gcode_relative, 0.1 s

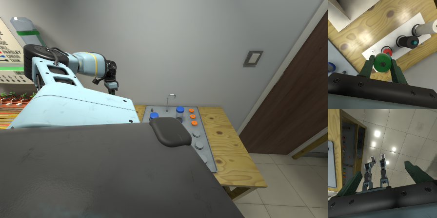R 325 -168 348, 0 0 -100, 0 -100 0, 110. L 48 790 195, -16 -5 -99, -27 96 0, 40. Base. Head 66 39. Camera 114 78 609, 32 71 -63, 91 -41 0

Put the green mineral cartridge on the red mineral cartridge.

T2 G91 G1 X-1.9 Y7.6 Z-4.7 A0.0 B0.0 C0.0 S34.4
